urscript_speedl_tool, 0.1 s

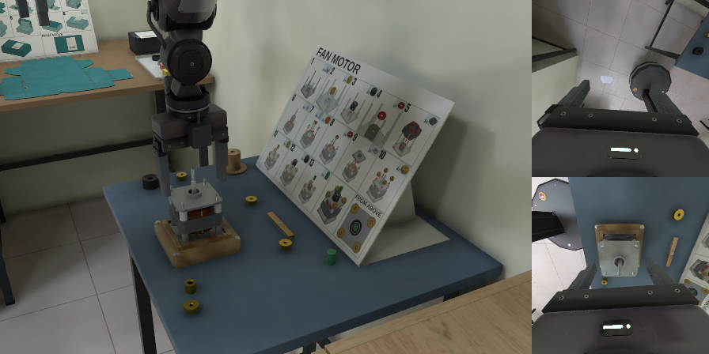R -119 423 811, 0 100 0, 86 0 51, 90. L -515 236 1243, 0 100 0, 65 0 -76, 110. Base. Camera 546, 0 46 89, 100 0 0

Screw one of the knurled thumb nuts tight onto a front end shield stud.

speedl(in_tool([-0.074, 0.072, -0.033, -0.01, 0.01, -1.58]), a=5) # right
rq_move(46) # right
speedl(in_tool([0.000, 0.000, 0.000, 0.00, 0.00, 0.00]), a=5) # left
rq_move(0) # left
set_base([0.000, 0.000, 0.00])
